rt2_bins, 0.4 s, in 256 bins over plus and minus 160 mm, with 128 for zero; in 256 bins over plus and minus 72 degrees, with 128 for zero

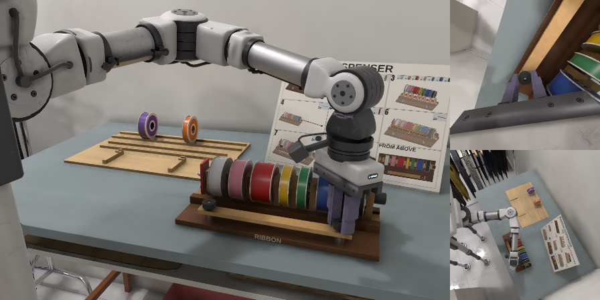R 522 -404 54, 0 1 -100, 63 78 1, 25. Base. Camera -62 -500 383, 83 45 -33, 47 -88 -2

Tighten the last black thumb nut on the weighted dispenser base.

0 128 128 128 129 128 78 163 128 128 128
